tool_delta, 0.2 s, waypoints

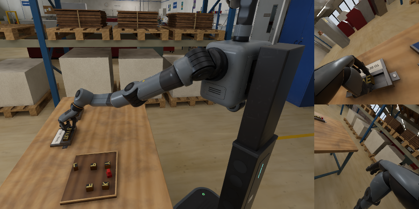R 294 380 1253, 0 100 0, -65 0 76, 96, tips 17 -13 122, 29 106 123, 6 107 125, -18 107 121. L -485 585 871, 0 100 1, 90 0 44, 10, tips 17 -28 123, 25 -63 124, 6 -45 64, -14 -43 57. Base. Camera 1445, 1 43 90, 100 -2 0

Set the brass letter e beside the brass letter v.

R500500500t500500500 L500500502500500501490t503488497i499512496m500500500r500501501 B500500500
